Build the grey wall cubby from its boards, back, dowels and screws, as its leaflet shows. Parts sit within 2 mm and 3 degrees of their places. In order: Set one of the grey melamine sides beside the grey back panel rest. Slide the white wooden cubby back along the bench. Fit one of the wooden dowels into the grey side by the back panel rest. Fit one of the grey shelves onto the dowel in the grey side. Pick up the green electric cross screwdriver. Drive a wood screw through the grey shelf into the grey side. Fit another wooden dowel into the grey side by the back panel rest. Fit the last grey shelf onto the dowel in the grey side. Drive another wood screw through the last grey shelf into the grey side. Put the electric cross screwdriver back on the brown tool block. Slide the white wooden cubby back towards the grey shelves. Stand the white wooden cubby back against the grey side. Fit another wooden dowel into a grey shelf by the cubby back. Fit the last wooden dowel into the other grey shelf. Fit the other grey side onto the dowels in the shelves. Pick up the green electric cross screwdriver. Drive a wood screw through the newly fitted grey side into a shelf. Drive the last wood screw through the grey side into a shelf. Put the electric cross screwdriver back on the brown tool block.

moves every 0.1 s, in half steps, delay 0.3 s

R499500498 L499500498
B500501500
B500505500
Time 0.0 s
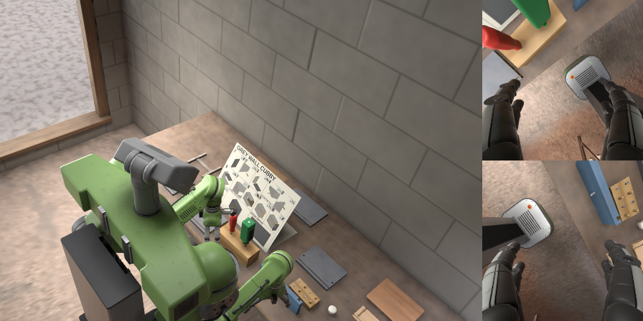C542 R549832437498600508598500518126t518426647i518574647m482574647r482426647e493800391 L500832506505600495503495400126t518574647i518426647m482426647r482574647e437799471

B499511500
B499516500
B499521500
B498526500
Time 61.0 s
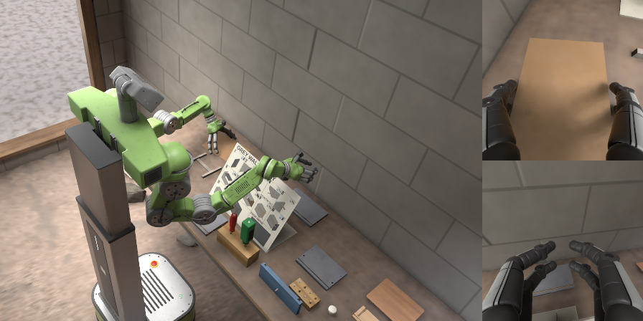C542 R595797568577543547552500414020t518482646i518518647m482518646r482482647e489821527 L508880695550579464441500419126t518581642i518420642m482411637r482590637e435816654

Lm500510506
L490506502500498500500r500487506
L477506514499494502500m500511505r500487506
L464508527499492502500r500487506
L457508532499492502500m500509504
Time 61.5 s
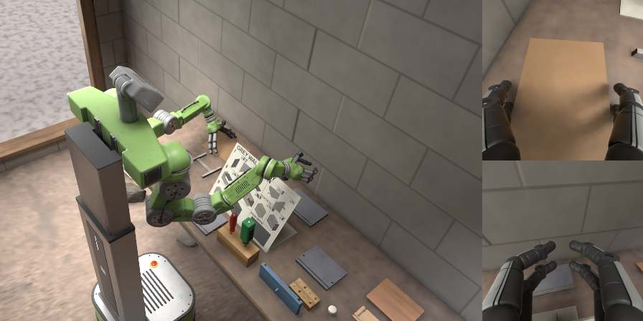C542 R595797568577543547552500414020t518482646i518518647m482518646r482482647e489821527 L508879695550579464441500419126t518584640i518416641m482413639r482589639e435816654

L452508535500490503500m500509504r500489505
L452508538502490501500
L449506538502490501500
L448506539500488503500r500489504
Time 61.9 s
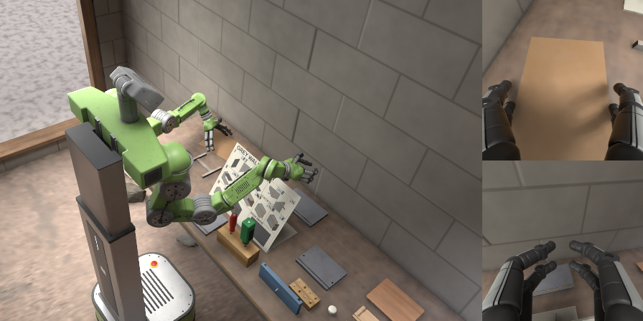C542 R596797568577543547552500414020t518482646i518518647m482518646r482482647e489821527 L501879701551579467446500416126t518584640i518416641m482415640r482585641e432815656

L449506538500486503500
L452506535502482504500
L451506529502474507500m500508503
L452506525502464507500r500492504
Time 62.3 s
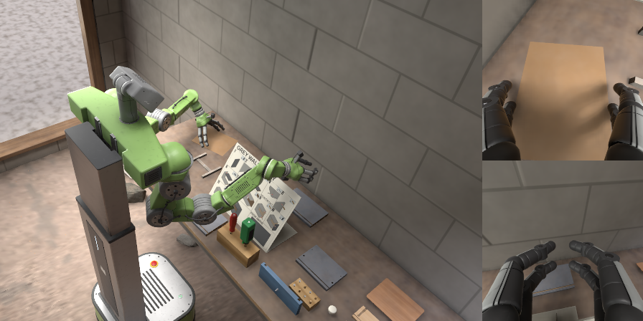C542 R595797568577543547552500414020t518482646i518518647m482518646r482482647e489821527 L491879710553580472454500411126t518584640i518416641m482416641r482583641e427815658

L455506522502460507500r500493503
L456506517500460506500
L459508514500460506500r500494503
L460510510499460507500m500504502
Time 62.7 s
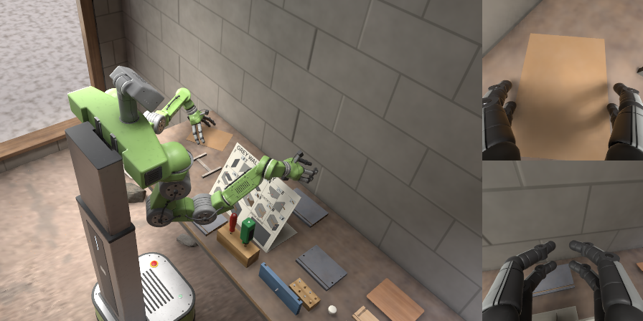C542 R595797568577543547552500414020t518482646i518518647m482518646r482482647e489821527 L481879717554583485473500404126t518584640i518416641m482417641r482582641e421818656

L461510506498460509500r500496502
L462512501498458509500m500501501r500496502
L463512497496458507500m500501501r500497502
L466510494496460507500m500501501r500498502
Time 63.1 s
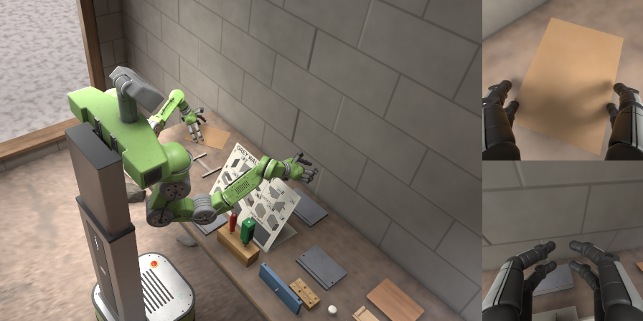C542 R595797568577543547552500414020t518482646i518518647m482518646r482482647e489821527 L473879720552585501502500400126t518584640i518416641m482420642r482581642e416823648

L467510493496460507500m500502501r500498502
L469510490496460507500r500498501
L474510488495462506500m500502501
L475510486495464506500r500497501
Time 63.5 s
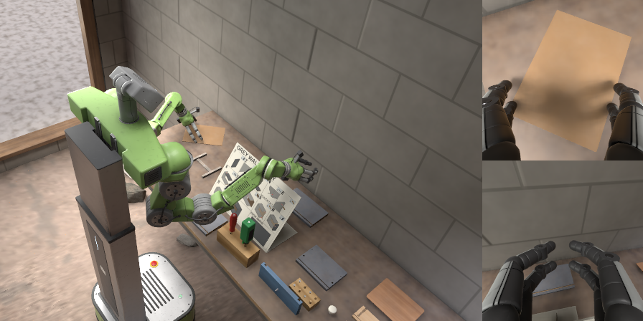C542 R595797568577543547552500414020t518482646i518518647m482518646r482482647e490821527 L466879721545588515531500405126t518584640i518416641m482417641r482583642e413826640

L476510485495464506500
L477510483495466506500r500498501
L479510482496468505500
L480510483496470505500m500503502
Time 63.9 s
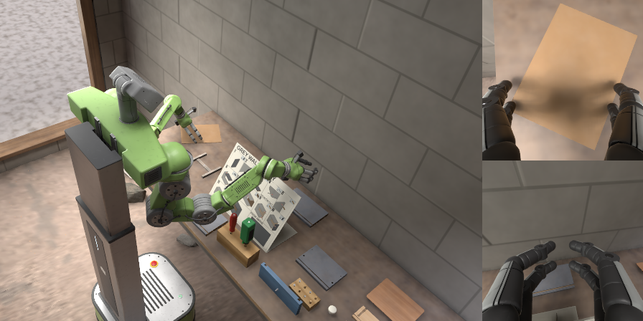C542 R595797568577543547552500414020t518482646i518518647m482518646r482482647e490821527 L460879719536591523555499417126t518584640i518416641m482416640r482583641e411828633

L485510487497478503500r500498501
L491510492499488502500
Lr500498501
L497508497499498502500m500504502
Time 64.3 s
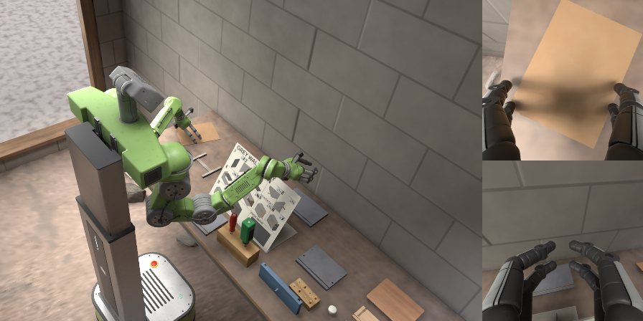C542 R595797568577543547552500414020t518482646i518518647m482518646r482482647e490821527 L456880716527592528572500430126t518584640i518416641m482415640r482584641e410828628

hold
Lm500505502
hold
hold
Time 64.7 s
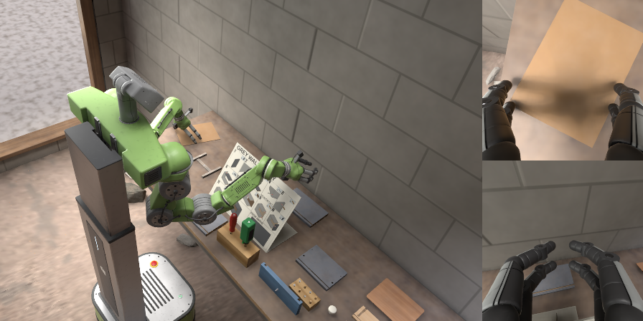C542 R595797568577543547552500414020t518482646i518518647m482518646r482482647e490821527 L456880716526592528574500432126t518584640i518416641m482415640r482584640e410828627

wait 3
L495482496
L494454495
L491424495m500501501r500499500
L487410491m500497499r500501499
L494412495
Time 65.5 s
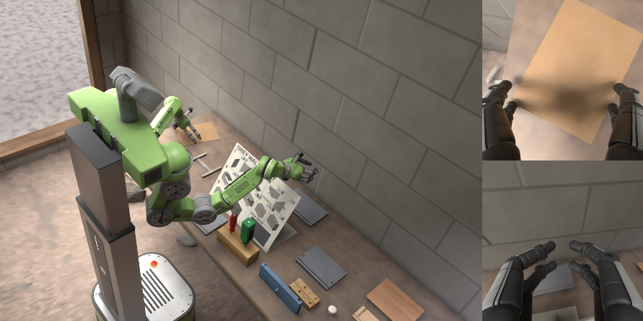C542 R595797568577543547552500414020t518482646i518518647m482518646r482482647e490821527 L455877715525593528574500433126t518584640i518416641m482418642r482583641e410828627

Re502498501 L504426501e511480520
L507456504r500501500e508492518
Le503496508
hold
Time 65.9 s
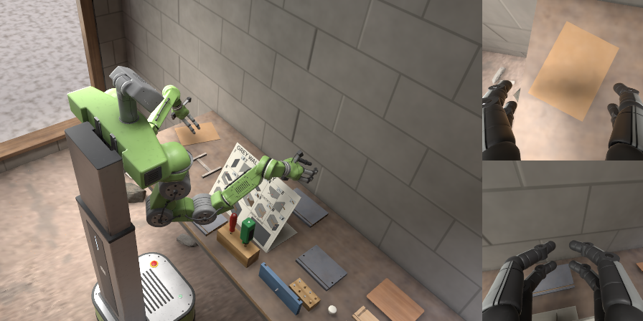C542 R595797568577543547552500414020t518482646i518518647m482518646r482482647e489821527 L454859714526592528574500433126t518584640i518416641m482417641r482583641e410821627

hold
hold
hold
B497498500
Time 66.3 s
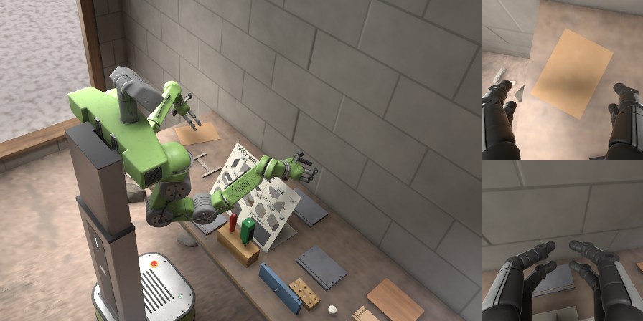C542 R595797568577543547552500414020t518482646i518518647m482518646r482482647e489820527 L455856715525593528574500433126t518584640i518416641m482416641r482584640e411820629

B490492500
B479483500
B468475500
B460468500
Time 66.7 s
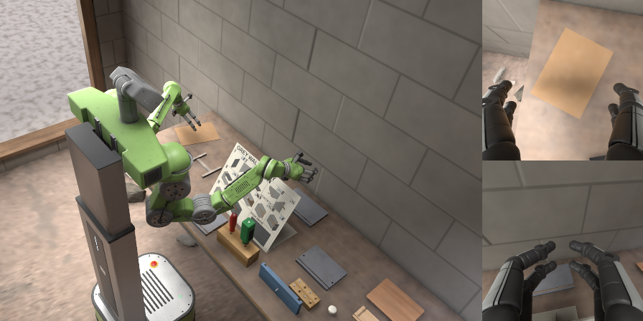C542 R595797568577543547552499414020t518482646i518518647m482518646r482482647e489820527 L455856714525593528574500433126t518584640i518416641m482416641r482584641e411820629

B455464500
B453463500
B454464499
B459467499
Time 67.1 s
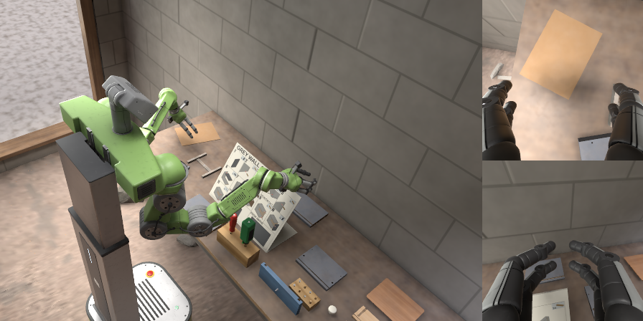C542 R592797549578543547552500414020t518482646i518518647m482518646r482482647e486820511 L451856695526593528574500433126t518584640i518416641m482416641r482584641e407820612

B467473500
B475481500
B486489500
hold
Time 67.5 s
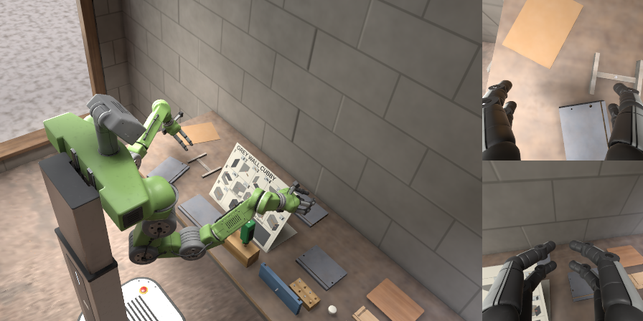C542 R587797524577543547552500414020t518482646i518518647m482518646r482482647e482820486 L447855671525593528574500433126t518584640i518416641m482416641r482584641e403820588

hold
hold
hold
hold
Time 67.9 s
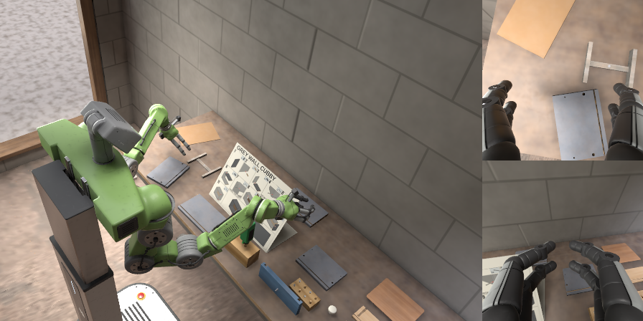C542 R586797517578542547552500414020t518482646i518518647m482518646r482482646e480820477 L446855664526592528574500433126t518584640i518416641m482416641r482584641e402820579

hold
hold
hold
hold
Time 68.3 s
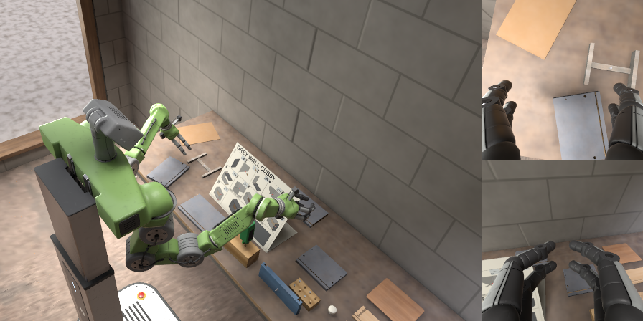C542 R586797518578543547552500414020t518482646i518518647m482518646r482482647e480820478 L446856665525593528574500433126t518584640i518416641m482416641r482584641e402820579

hold
R508532470496490505500
R518566442492480506500
R527584426491474508500
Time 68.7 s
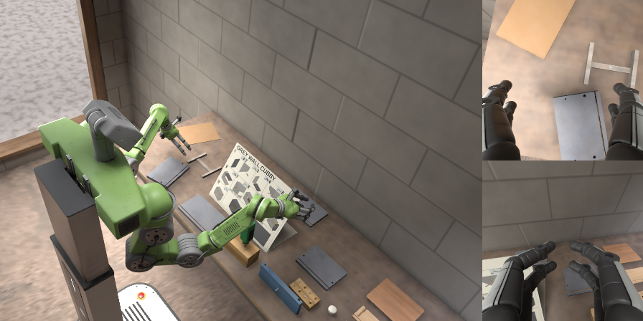C542 R586797518577543547552500414020t518482646i518518647m482518646r482482646e480820477 L446856665525593528574500433126t518584640i518416641m482416641r482584641e402820579

R531594421489472509500
R532600417489468509500
R532604414489466509500
R532604414489468509500
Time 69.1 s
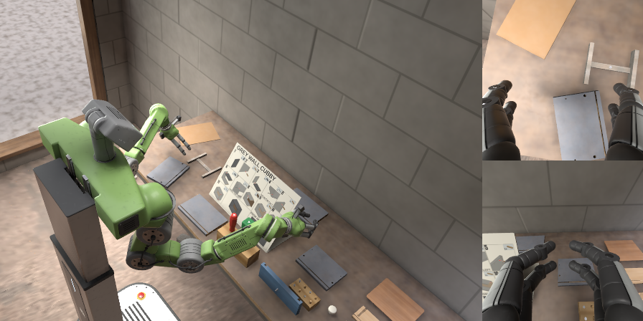C542 R591812507567550555564498423020t518482646i518518647m482518646r482482646e482822473 L446856665526593528574500433126t518584640i518416641m482416641r482584641e402820579

R532604414491468508500
R530600415491468508500
R529596420492470506500
R527588428493472505500
